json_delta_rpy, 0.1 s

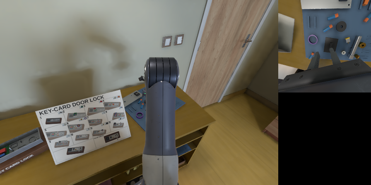R 511 -302 131, 3 1 -100, 44 -90 0, 36. Base. Camera 12 105 734, 64 -43 -64, -55 -83 0

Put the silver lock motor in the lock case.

{"arm": {"position": {"x": 7.5, "y": -22.3, "z": -9.1}, "rotation": {"roll": 0.0, "pitch": 0.6, "yaw": 0.7}}}
